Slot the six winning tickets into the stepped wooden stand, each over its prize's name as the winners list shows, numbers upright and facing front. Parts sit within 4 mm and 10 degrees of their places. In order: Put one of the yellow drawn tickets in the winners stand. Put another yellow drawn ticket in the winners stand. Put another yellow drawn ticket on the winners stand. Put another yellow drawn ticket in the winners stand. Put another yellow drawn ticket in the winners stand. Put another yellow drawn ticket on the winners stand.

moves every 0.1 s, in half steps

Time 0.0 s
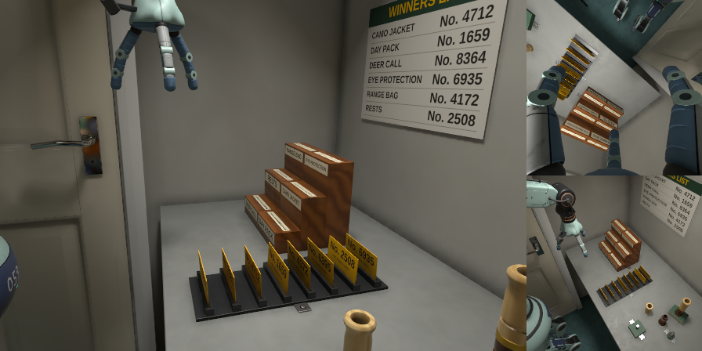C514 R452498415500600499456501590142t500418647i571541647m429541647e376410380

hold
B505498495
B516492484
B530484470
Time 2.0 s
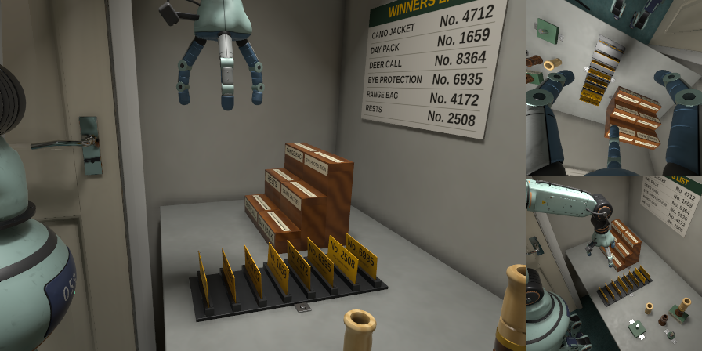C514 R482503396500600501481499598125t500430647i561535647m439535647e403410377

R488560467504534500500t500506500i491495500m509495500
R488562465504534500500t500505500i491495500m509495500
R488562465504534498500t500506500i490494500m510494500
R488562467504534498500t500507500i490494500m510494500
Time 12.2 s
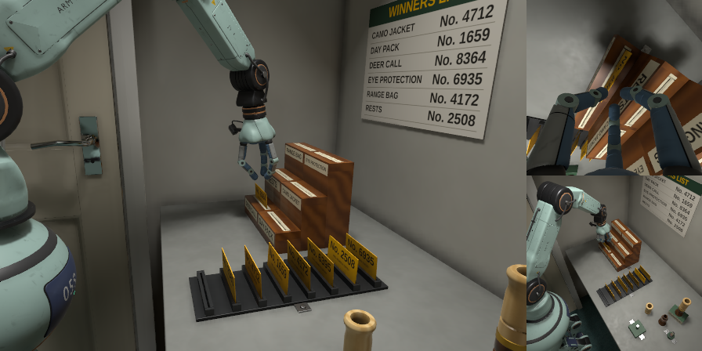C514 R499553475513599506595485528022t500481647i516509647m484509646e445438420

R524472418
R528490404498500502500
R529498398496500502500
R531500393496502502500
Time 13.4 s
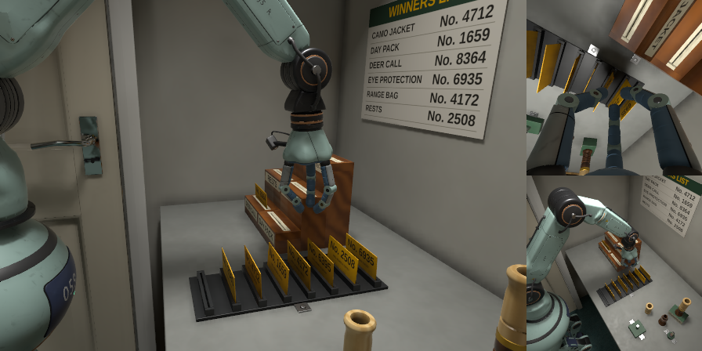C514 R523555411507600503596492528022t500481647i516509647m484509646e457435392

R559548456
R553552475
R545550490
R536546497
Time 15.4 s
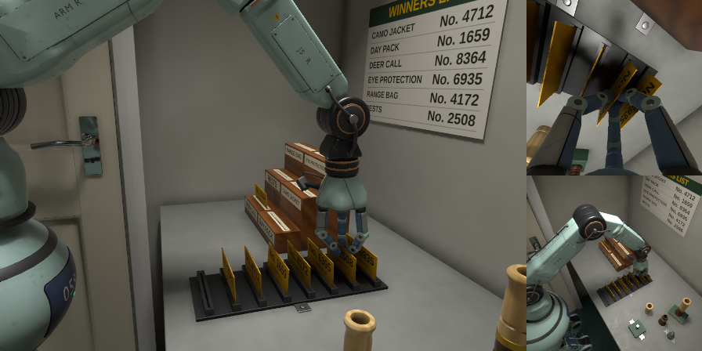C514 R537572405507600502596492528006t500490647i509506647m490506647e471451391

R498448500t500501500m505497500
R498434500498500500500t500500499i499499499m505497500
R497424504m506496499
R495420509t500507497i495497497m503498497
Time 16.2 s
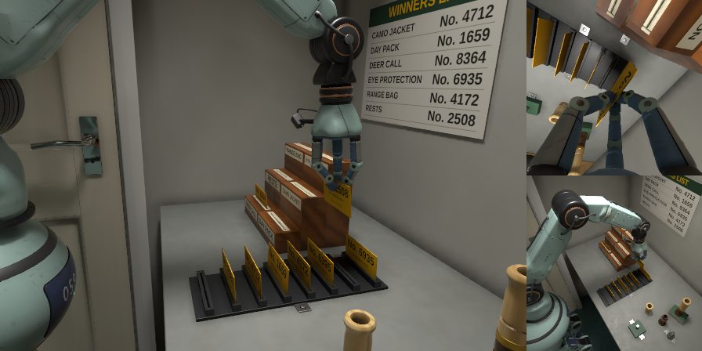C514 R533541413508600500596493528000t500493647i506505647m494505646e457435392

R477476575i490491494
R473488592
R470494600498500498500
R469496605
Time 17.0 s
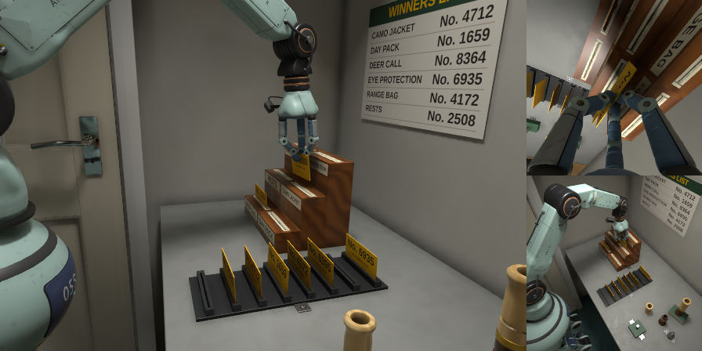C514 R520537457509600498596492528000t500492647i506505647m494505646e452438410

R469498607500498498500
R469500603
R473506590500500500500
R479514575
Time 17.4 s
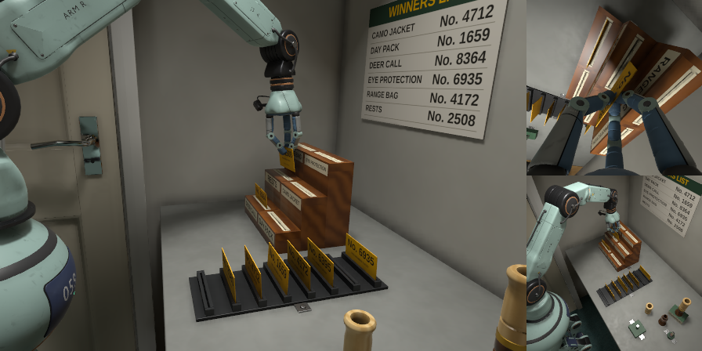C514 R514538478510599497596491528000t500492647i506504647m493504646e450444421

R486522550
R493522525
R497514508
R500504502i492490493
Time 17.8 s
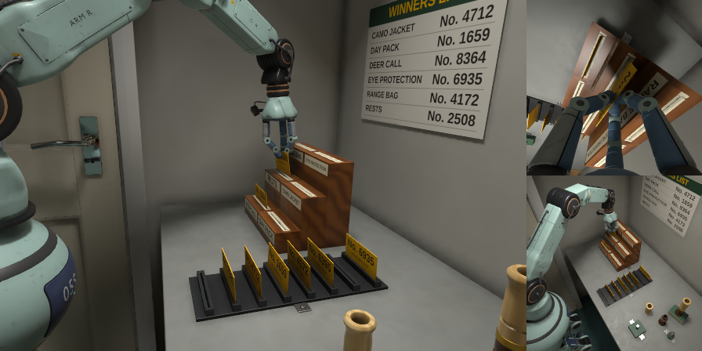C514 R512542483510600498596491528000t500492647i506504647m493504646e451448426

hold
hold
Ri489493493m510494494
hold
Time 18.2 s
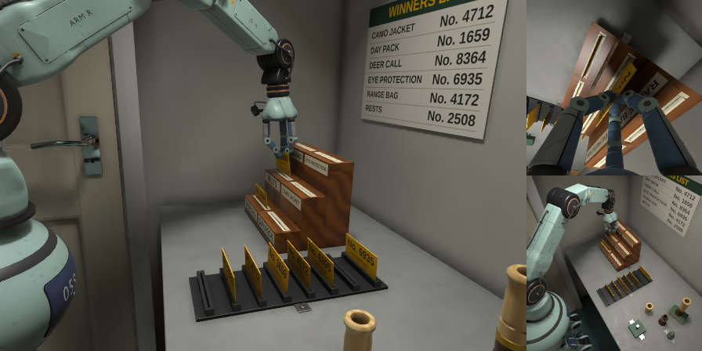C514 R512542483510600498596491528000t500492647i506505646m494505646e451448426

hold
R502502500500500502500
R502504502500500504500
R502506502500500504500
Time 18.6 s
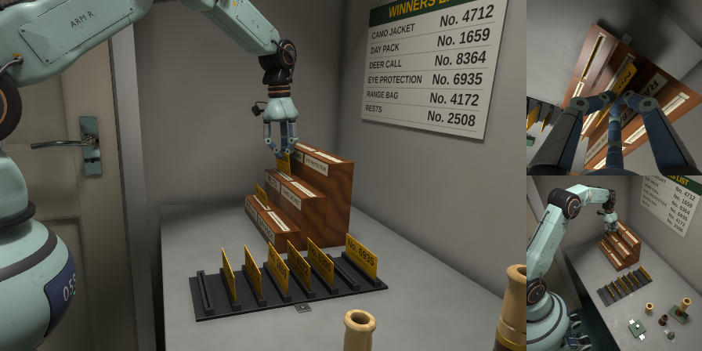C514 R513542484508600498596493528000t500492647i506505646m494505646e451449426

R502506500499500504500
R500508500
R500508502
R500508502
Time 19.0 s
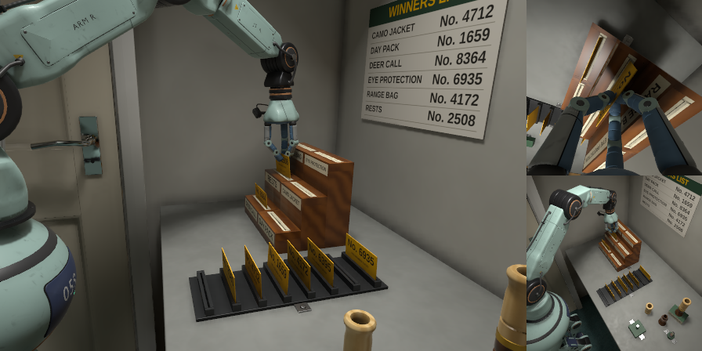C514 R513544484506600498596495528000t500492647i506505646m494505646e452451427

R500506504
R499506504502500498500
R498508502503500496500
R500510498505500493500
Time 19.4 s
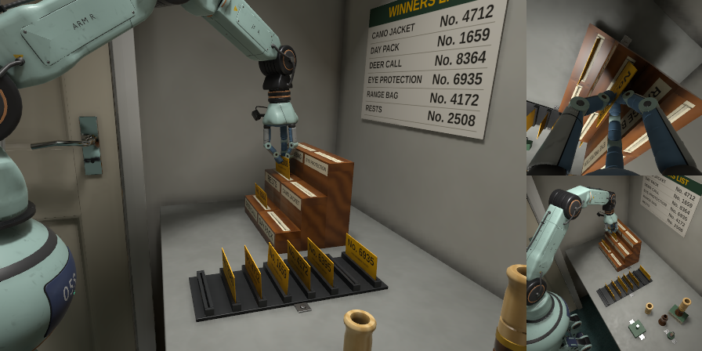C514 R513546484509600499596492528000t500492647i506505646m494505646e452451427

R501510496505500493500
R501508496505500493500
R501510496505500495500
R502510498505500495500
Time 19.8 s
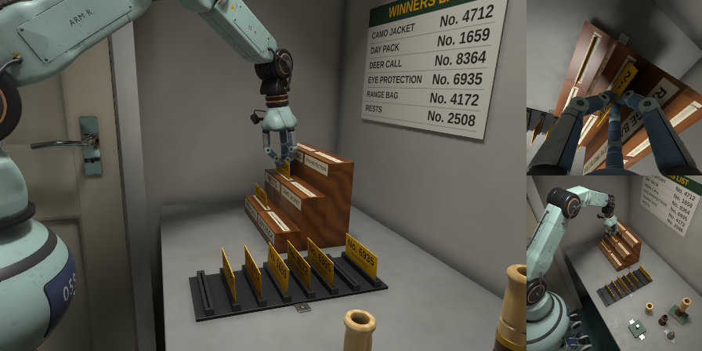C514 R513548484513599503595487528000t500492647i506505646m494505646e451448425

R502506500
R502504500
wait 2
R500500500
Rt500505497i495495496m505496496
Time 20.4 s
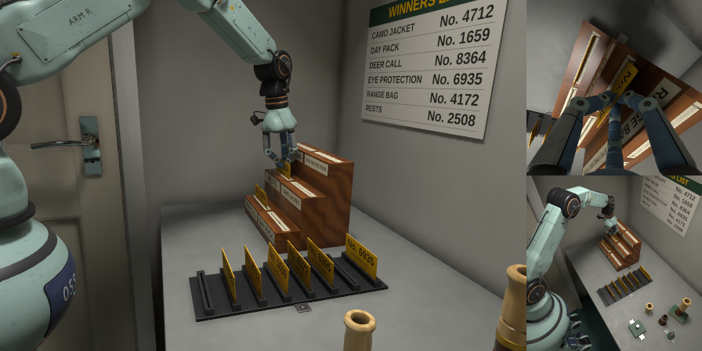C514 R513549484514599504595486528000t500492647i506505646m494505646e451448425

R500498500t500496499i504500499m497501499
R500492500t500489499i510504500m491504500
R498480500t500489500i511505501m490504501
R498468498i509504501
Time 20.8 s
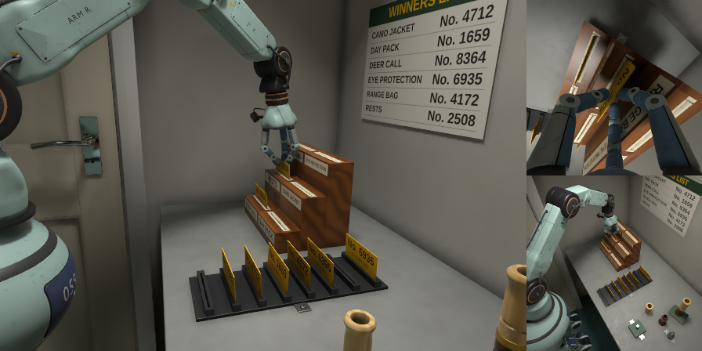C514 R513545483514599504595486528018t500482646i515509647m486508646e450447425

R497458490i504502500
R499454480
R501472458500500502500t500501500
R502494435t500501500
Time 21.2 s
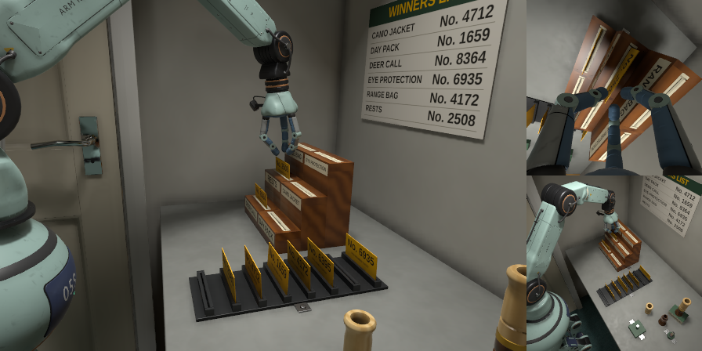C514 R513538477513599505595486528022t500481647i517509646m483509647e448441420

R503512415498500502500
R506518401
R505522393499500504500
R505522393
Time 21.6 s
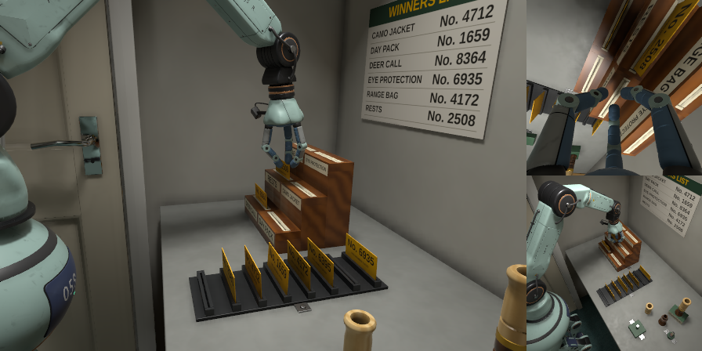C514 R514542455511599504595488528022t500481647i517509646m483509647e448435410

R507522392498500502500
R505520393496500502500
R504522391497500504500
R505522395
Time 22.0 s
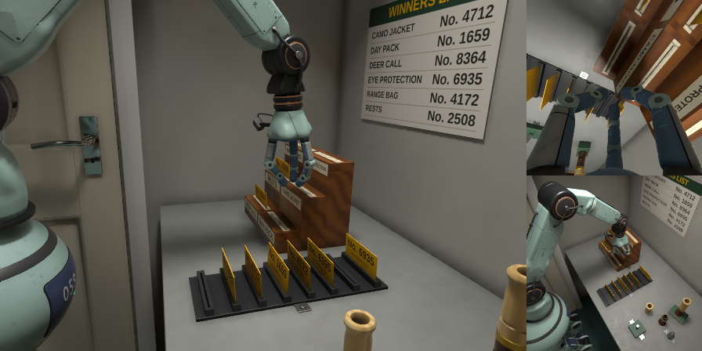C514 R515547431509600503596491528022t500481647i517510646m483509647e449431400

R507522392498502502500
R505522393
R504528403498500502500
R503536413
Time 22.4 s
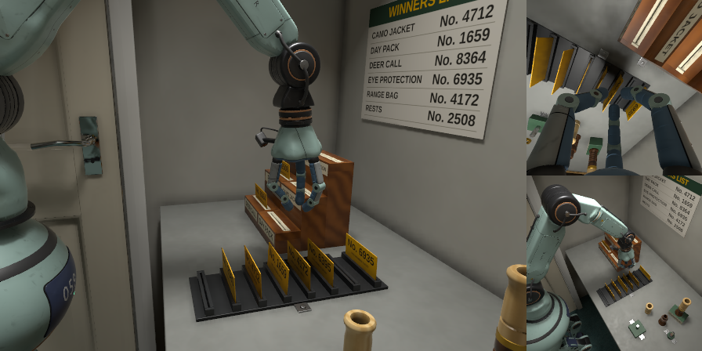C514 R516553409507600503596492528022t500481647i517510646m483509647e451430391

R503550429498500502500
R504558451
R503560473
R500556486
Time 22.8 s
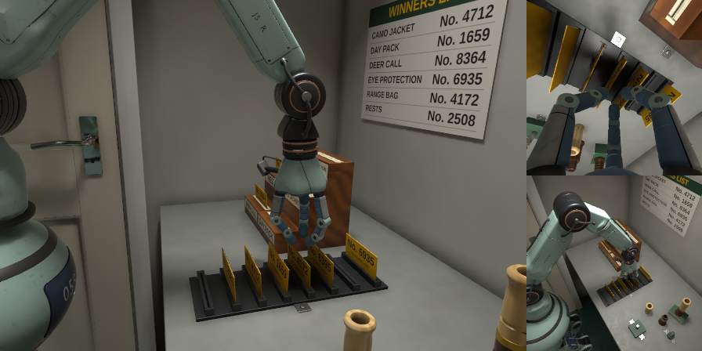C514 R516566399506600503596493528022t500481647i517510646m483509647e458435388

R497546494
R498536498
R498528500
R498524500
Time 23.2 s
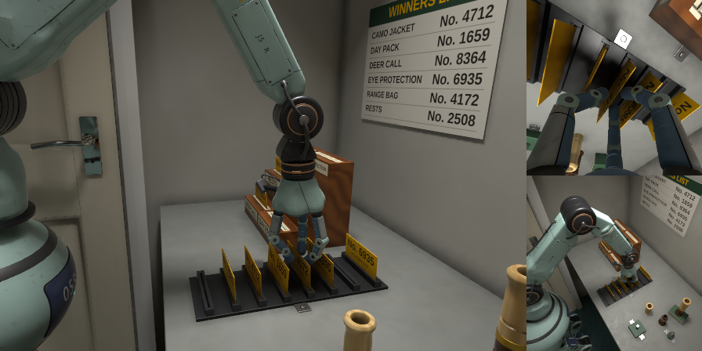C514 R516573399506600502596493528022t500481647i517510646m483509647e462440388

R498514500
hold
hold
hold
Rt500505500i496498500m505497500
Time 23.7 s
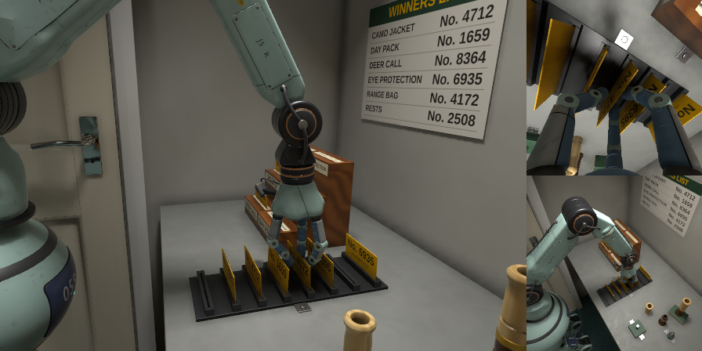C514 R516574399506600502596493528022t500481647i517509646m483509647e463441389

hold
Rt500505500m505497500
Rt500505500i496498500m505497500
Rt500505500i496498500m505497500
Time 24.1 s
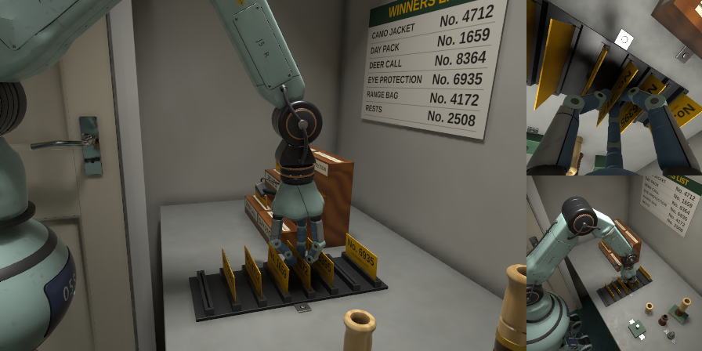C514 R516574399506600502596493528009t500488647i512507646m489506647e463441389

Rt500505500i496498500m505497500
Rt500506499i496498500m506497499
Rt500500499i496498500
Ri496497500
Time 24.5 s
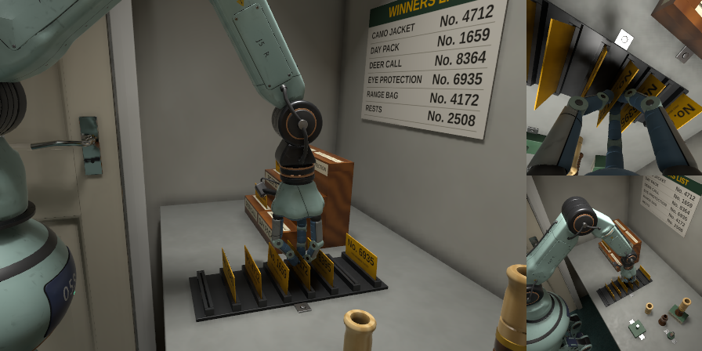C514 R516574399506600502596493528003t500490647i508505647m494505648e463441389

Ri495497500m501498499
Rt500505498i497498497m505496497
Rt500509497i493496495m509494495
Rt500512495i490494492m513493492
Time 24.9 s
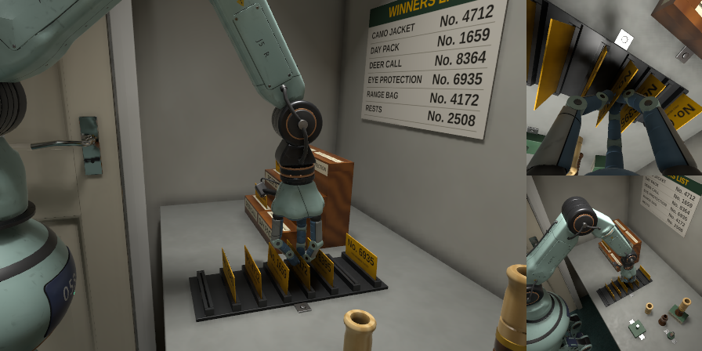C514 R516574399506600502596493528000t500491647i507504646m494504647e463441389

Rm512492492
R500492500
R500476500
R500456502
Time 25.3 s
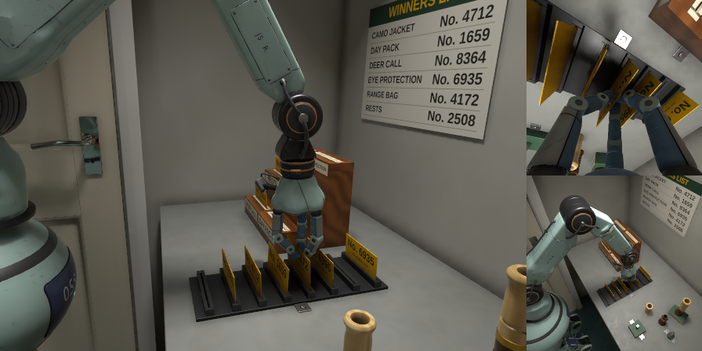C514 R516571399506600502596493528000t500492647i507504646m495504647e462439388

R501438506
R500428512498500500500
R499422522
R501424540
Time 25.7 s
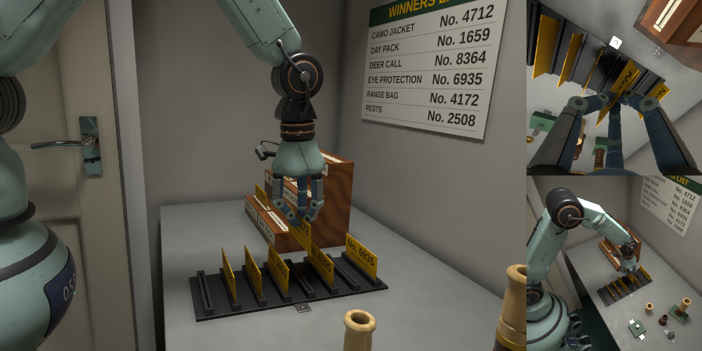C514 R516555402507600501596493528000t500492647i507504646m495504647e453431388

R503430556500500498500
R503440572
R503450588498500500500
R504456598
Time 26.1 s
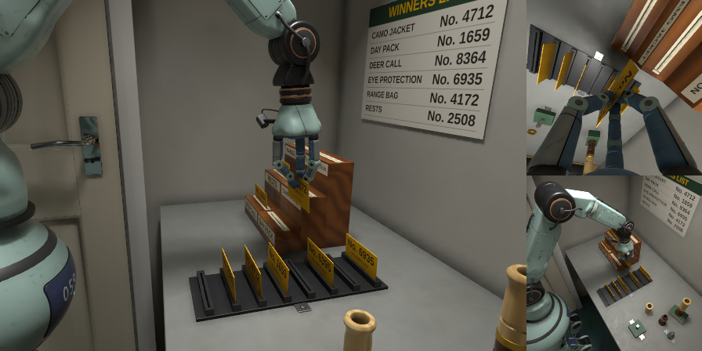C514 R516542420508600500596492528000t500492647i507504646m495504647e447428393

R507462604
R507462606500500498500
R505464602
R505464602
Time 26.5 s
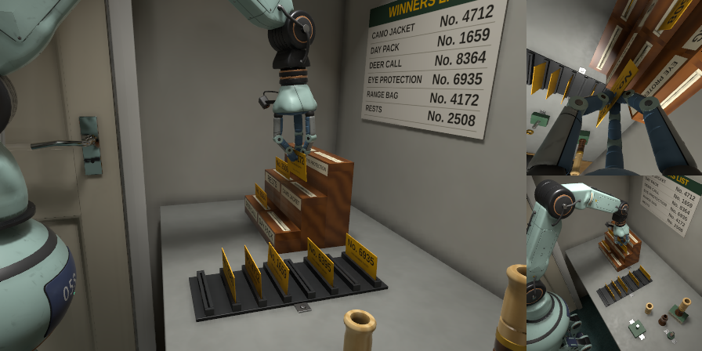C514 R518533443509600499596492528000t500492647i507504646m495504647e447430402

R505462606500498500500
R505464602
R505464604500500498500
R507466604
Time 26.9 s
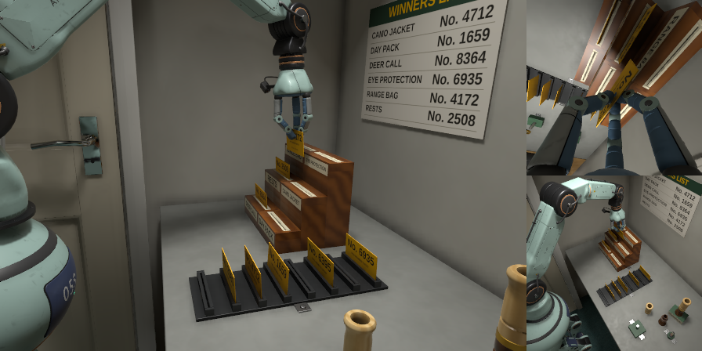C514 R519525466510600498596491528000t500492647i507504646m495504647e449437412

R509468604500500500500
R518476595
R530492579
R533506554
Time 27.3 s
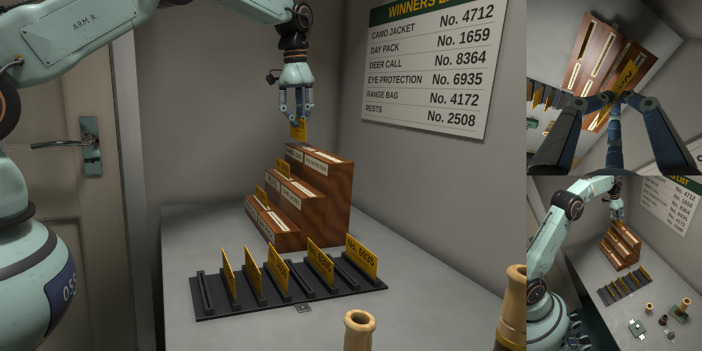C514 R523521485509600498596492528000t500492647i507504646m495504647e454451426

R530512530
R522510511
R510506503
hold
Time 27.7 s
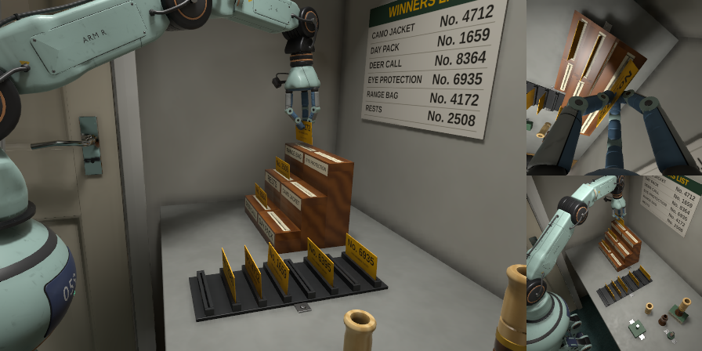C514 R527523488509600498596492528000t500492647i507504646m495504647e458461430

hold
hold
hold
R500502500498500498500
R500506500
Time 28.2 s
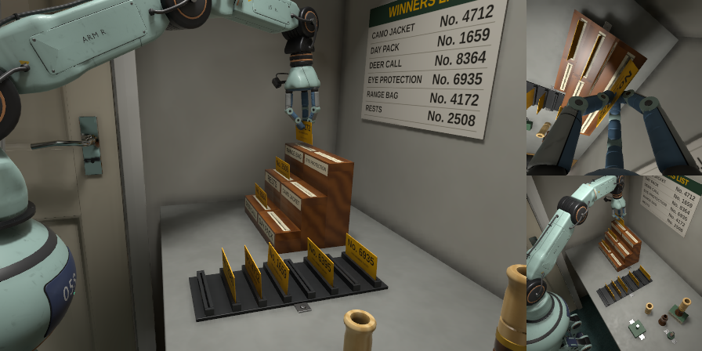C514 R527523488510599498596491528000t500492647i507504646m495504647e458460430

R500510500496500499500
R502510498
R500510500498500498500
R500510500
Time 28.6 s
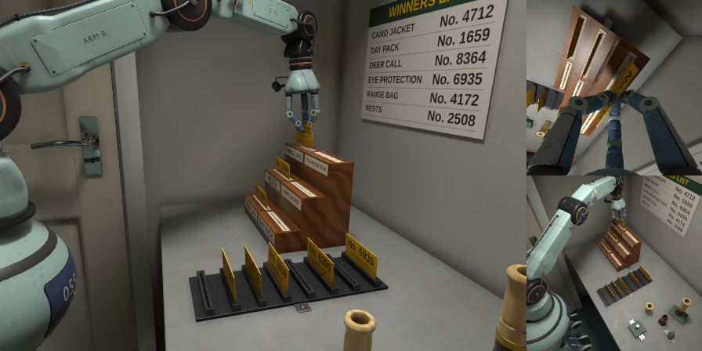C514 R527525487511599495596491528000t500492647i507504646m495504647e457461431

R500508502
R500506504
R500506504502500498500
R500508502
